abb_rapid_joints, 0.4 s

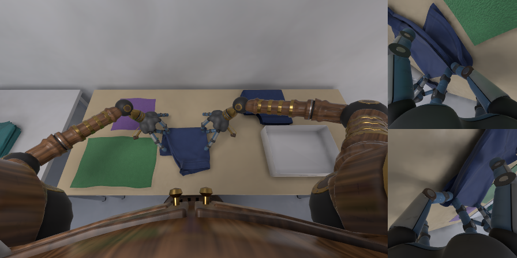R joints 55 70 -124 104 91 -39 -46, 530 -84 857, -7 58 -81, 6 82 58, 1, tips 0 -11 175, 116 0 177, 0 9 175, -129 0 171. L joints 71 56 -113 103 84 -60 -57, 530 154 861, -7 -58 -81, -5 81 -58, 0, tips 0 8 182, 116 0 177, 0 -11 183, -128 0 172. Torso joints 481. Base. Camera 101 -2 1706, 47 -1 -88, -3 -100 0
T_ROB_R: MoveAbsJ [54.5,69.6,-123.6,104.0,90.9,-39.1,-45.7], vmax, fine, tool0;
T_ROB_R: g_MoveTo 0.5;
T_ROB_R: Set_thumb [0.0,-11.3,175.5];
T_ROB_R: Set_index [115.9,0.0,177.0];
T_ROB_R: Set_middle [0.0,8.8,174.8];
T_ROB_R: Set_ring [-129.0,-0.1,171.1];
T_ROB_L: MoveAbsJ [70.8,56.3,-113.3,103.4,84.0,-60.1,-57.2], vmax, fine, tool0;
T_ROB_L: g_MoveTo 0.0;
T_ROB_L: Set_thumb [0.0,8.2,181.9];
T_ROB_L: Set_index [115.6,0.1,177.0];
T_ROB_L: Set_middle [0.0,-10.9,183.2];
T_ROB_L: Set_ring [-128.2,0.0,171.6];
Set_torso [480.6];
Set_base [0.0,0.0,0.0];

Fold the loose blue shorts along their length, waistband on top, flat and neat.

T_ROB_R: MoveAbsJ [53.9,69.4,-122.5,102.4,92.1,-40.0,-46.9], vmax, fine, tool0;
T_ROB_R: g_MoveTo 0.0;
T_ROB_R: Set_thumb [0.0,10.5,160.3];
T_ROB_R: Set_index [115.7,0.0,177.0];
T_ROB_R: Set_middle [0.0,-23.3,148.7];
T_ROB_R: Set_ring [-129.7,-0.1,170.5];
T_ROB_L: MoveAbsJ [69.0,56.4,-111.9,101.3,85.0,-60.3,-57.9], vmax, fine, tool0;
T_ROB_L: Set_thumb [0.0,-28.3,155.6];
T_ROB_L: Set_index [116.3,0.1,176.7];
T_ROB_L: Set_middle [0.0,40.1,142.0];
T_ROB_L: Set_ring [-127.8,0.0,171.8];
Set_base [0.1,0.0,0.0];
